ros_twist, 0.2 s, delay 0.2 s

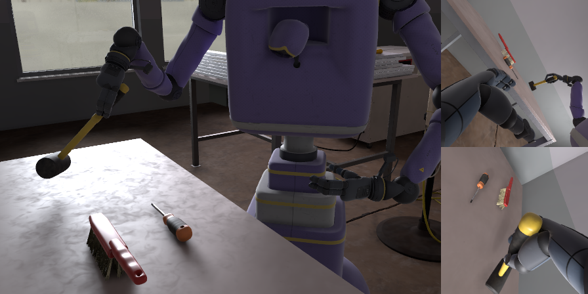R 435 -465 911, 11 -38 -92, 96 29 -1, 20, tips 17 23 105, 26 58 106, 7 59 106. L 339 93 739, -41 -90 14, -90 42 9, 83, tips 17 11 104, 26 -92 107, 7 -92 107. Camera 1377 99 1142, -92 -25 -31, -26 97 -2

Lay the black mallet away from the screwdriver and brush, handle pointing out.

right_twist: {linear: {x: -0.045, y: -0.053, z: -0.021}, angular: {x: -0.01, y: 0.00, z: 0.69}}
right_gripper: {position: 0.005}
right_thumb: {thumb_x: 0.000, thumb_y: 0.000, thumb_z: 0.000}
right_index: {index_x: 0.000, index_y: 0.000, index_z: 0.000}
right_middle: {middle_x: 0.000, middle_y: 0.000, middle_z: 0.000}
left_twist: {linear: {x: 0.000, y: 0.000, z: 0.000}, angular: {x: 0.00, y: 0.00, z: 0.00}}
left_gripper: {position: 0.083}
left_thumb: {thumb_x: 0.000, thumb_y: 0.000, thumb_z: 0.000}
left_index: {index_x: 0.000, index_y: 0.000, index_z: 0.000}
left_middle: {middle_x: 0.000, middle_y: 0.000, middle_z: 0.000}
